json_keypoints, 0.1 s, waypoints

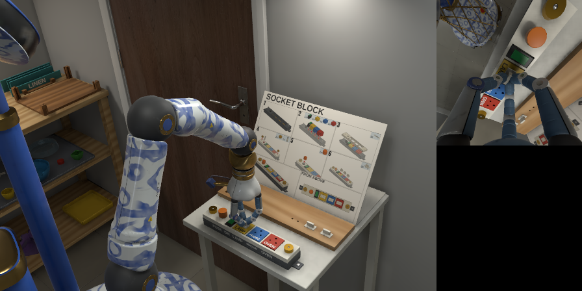R 432 127 65, -6 -1 -100, 96 27 -6, 4, tips 0 -12 147, 8 5 145, -7 5 146. Base. Camera -102 -731 934, 41 75 -52, 84 -53 -10
{"arm": {"points": [439.0, 127.9, 185.0, 420.2, 123.7, 65.9, 443.4, 130.2, 64.5], "thumb": [0.0, -12.3, 146.6], "index": [8.1, 4.8, 144.7], "middle": [-7.1, 4.6, 145.6]}, "base": [0.0, 0.0, 0.000]}

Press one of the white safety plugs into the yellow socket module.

{"arm": {"points": [438.6, 129.0, 181.2, 422.4, 124.4, 62.0, 441.6, 129.8, 60.8], "thumb": [0.0, -0.4, 140.6], "index": [6.8, -2.0, 142.2], "middle": [-4.1, -3.9, 142.3]}, "base": [0.1, 0.7, 0.000]}
